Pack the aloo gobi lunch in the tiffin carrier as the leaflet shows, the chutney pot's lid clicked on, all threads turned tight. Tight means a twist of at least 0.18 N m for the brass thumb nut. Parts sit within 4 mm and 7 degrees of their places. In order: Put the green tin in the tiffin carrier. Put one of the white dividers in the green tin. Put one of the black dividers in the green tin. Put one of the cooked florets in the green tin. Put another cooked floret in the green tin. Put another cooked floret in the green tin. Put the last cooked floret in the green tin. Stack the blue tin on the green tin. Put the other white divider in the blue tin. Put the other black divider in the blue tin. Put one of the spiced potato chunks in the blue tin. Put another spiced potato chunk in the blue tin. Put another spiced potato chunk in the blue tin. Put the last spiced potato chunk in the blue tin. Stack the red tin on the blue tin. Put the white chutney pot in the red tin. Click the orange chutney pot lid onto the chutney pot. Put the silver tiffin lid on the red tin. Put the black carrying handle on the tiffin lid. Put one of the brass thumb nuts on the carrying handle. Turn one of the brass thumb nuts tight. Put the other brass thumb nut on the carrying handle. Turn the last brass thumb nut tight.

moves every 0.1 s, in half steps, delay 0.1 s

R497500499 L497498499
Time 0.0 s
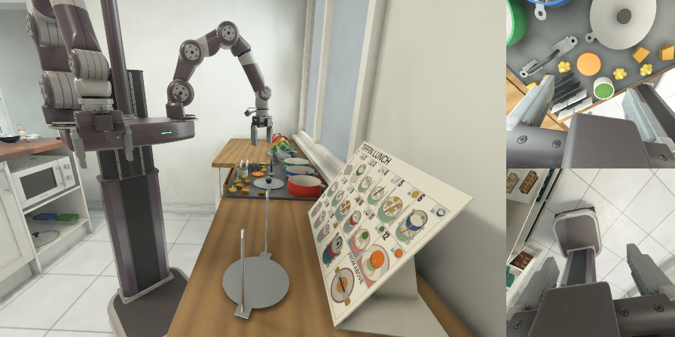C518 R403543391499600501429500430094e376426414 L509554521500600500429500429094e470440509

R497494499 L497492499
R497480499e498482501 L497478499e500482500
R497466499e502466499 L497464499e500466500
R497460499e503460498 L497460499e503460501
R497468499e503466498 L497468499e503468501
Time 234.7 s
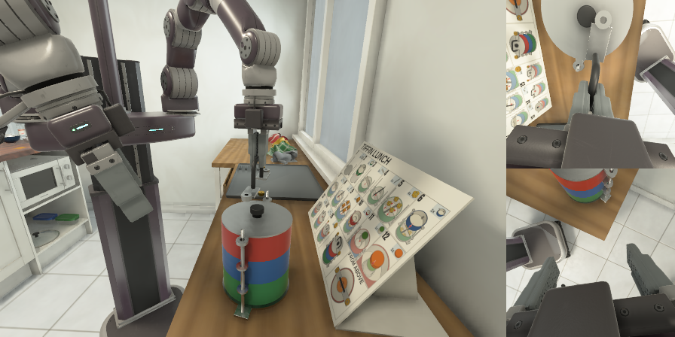C518 R457536323530593520554501416094e402441353 L503537369500600501404499527009e468438413

L499498423
L498498448
Re502506499 L498498475497502499500e504508481
hold
hold
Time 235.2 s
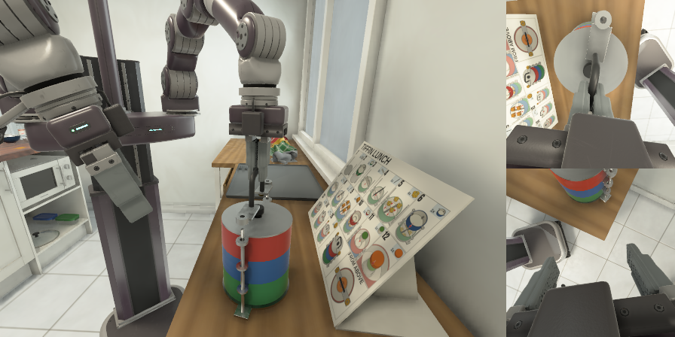C518 R457536323530593520554501416094e402441353 L503538351500600501404500529009e469446402

hold
L498508501
L498520501499500498500
L498520501
L499516503
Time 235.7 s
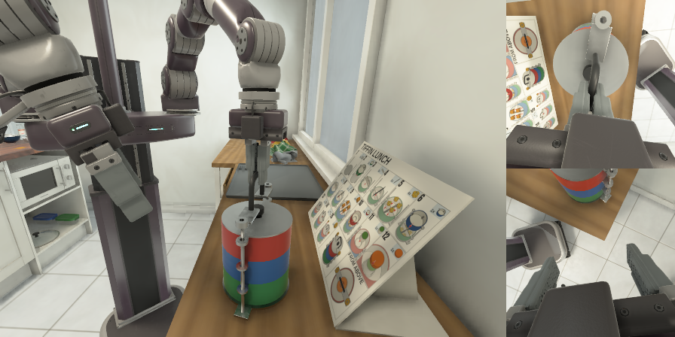C518 R457536323530593520554501416094e402441353 L503540351500600500404500529009e469447401

L499514503
L498514504
L498514501
L498512501
L498506501
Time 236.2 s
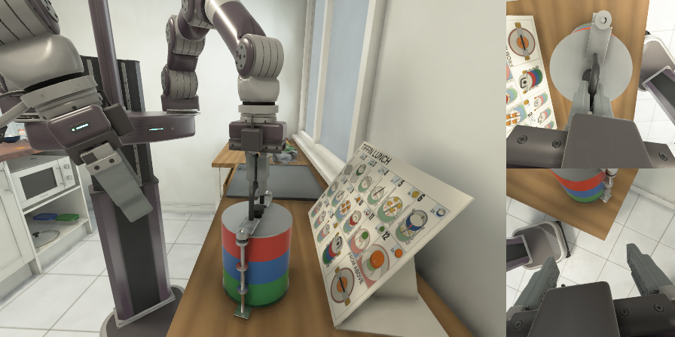C518 R457536323530593520554501416094e402441353 L503545351500600500404500529009e470450400

hold
hold
hold
L499498503500500500513
hold
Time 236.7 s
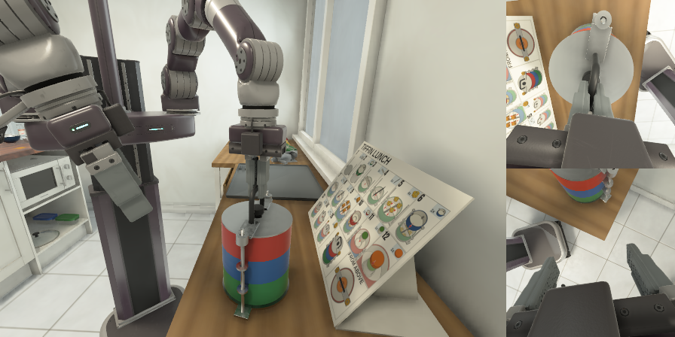C518 R457536323530593520554501416094e402441353 L503546351501600500404501529010e470450400

hold
hold
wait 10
L498478501
L499448503
L512426514500496500500
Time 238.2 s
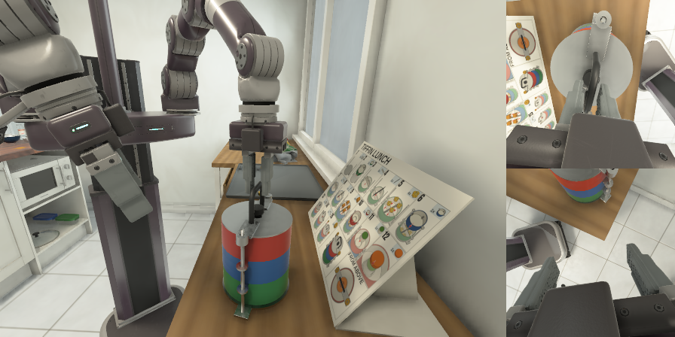C518 R457536323530593520554501416094e402441353 L503543351501600500404501529022e470449400

L530420530500490500518
L550446546500484500500
L565486557501478502500
L567514570501474502500
L556524586500474500500
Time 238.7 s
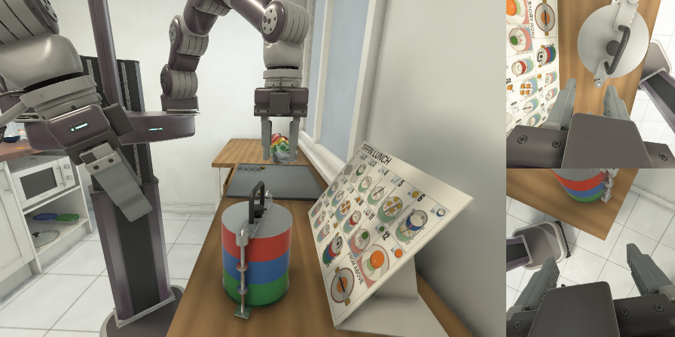C518 R457536323530593520554501416094e402441353 L515531361500600500401500516040e474440407

L536528599502472499500
L514528606502472499500
L500526607500474500500
L494526608500474500500
L494528608502474499500
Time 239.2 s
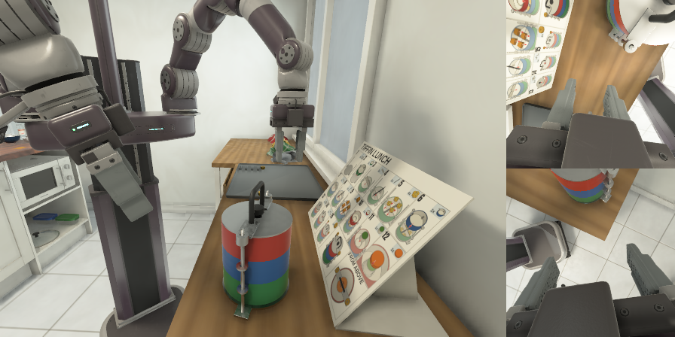C518 R457536323530593520554501416094e402441353 L522539389500600499401500490040e480436420

L493528607502474499500
L491526608503474501500
L489526609503474501500
L490528610502474499500
L492528609502476499500
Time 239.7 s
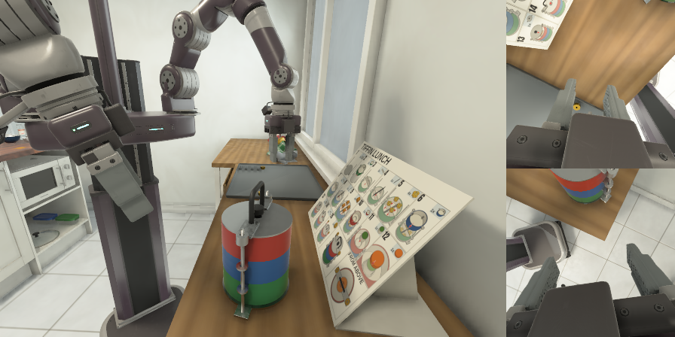C518 R457536323530593520554501416094e402441353 L520547418500600499406500465040e482432433

L493526607501476502500
L491526605501474502500
L491528608502474499500
L489528609502474499500
L492526609502474499500
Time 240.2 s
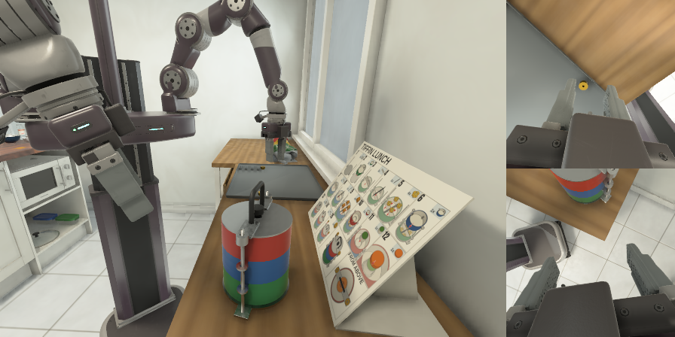C518 R457536323530593520554501416094e402442353 L519555447500600499417499444040e487434449

L491528608503474501500
L491528608504474499500
L493526607504476499500
L492526609502474499500
L492528609502474499500
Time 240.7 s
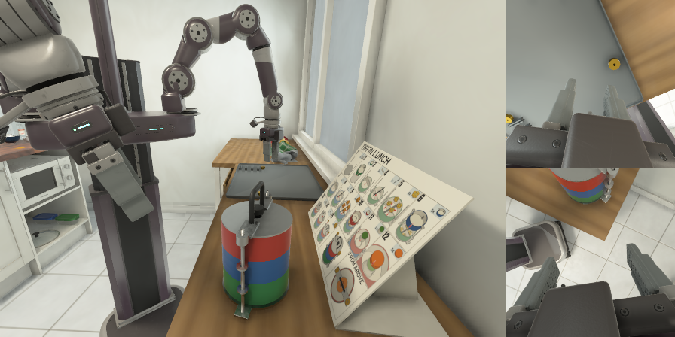C518 R457536323530593520554501416094e402442353 L517562476500600499433499425040e490440468

L489528609503474501500
L491526608503474501500
L493526607503476501500
L491528608503476501500
L491528608502474499500
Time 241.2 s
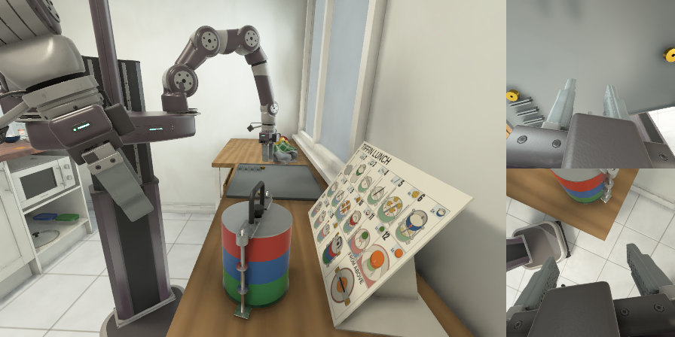C518 R457536323530593520554501416094e402442353 L515571506500600499454499411040e490449488

L494526608503474498500
L492526609503474501500
L491526608503474501500
L491526605503476501500
L493526604503476501500
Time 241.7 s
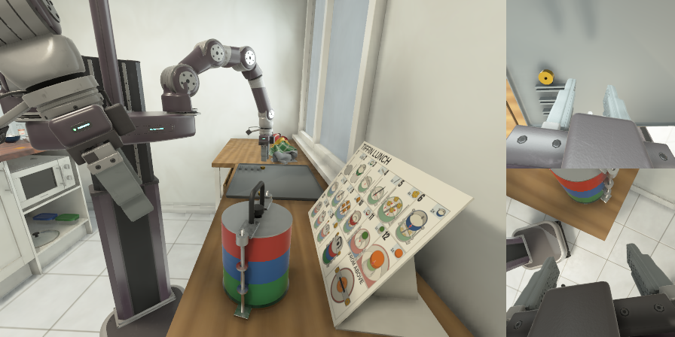C518 R457536323530593520554501416094e402442353 L513579535499600499477499403040e487462506

L493522589503478498500
L494516567503484498500
L496510541502490499500
L500502517
hold
